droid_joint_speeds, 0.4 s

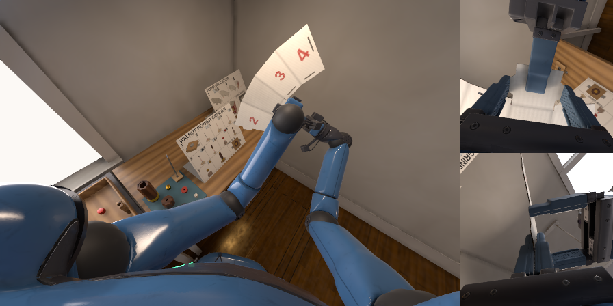R joints 12 31 88 104 -79 -33, 638 -121 447, 25 92 30, -88 9 46, 5. L joints -39 42 108 -25 -92 86, 630 -108 453, 86 -16 -49, -40 38 -83, 83. Torso joints 685. Base. Camera 106 14 806, 62 12 -77, 18 -98 0

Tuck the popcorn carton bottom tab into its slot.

[0.00, 0.00, 0.00, 0.00, 0.00, 0.00, 1.00, 0.00, 0.00, 0.00, 0.00, 0.00, 0.00, 0.00, 0.000, 0.000, 0.000, 0.000]
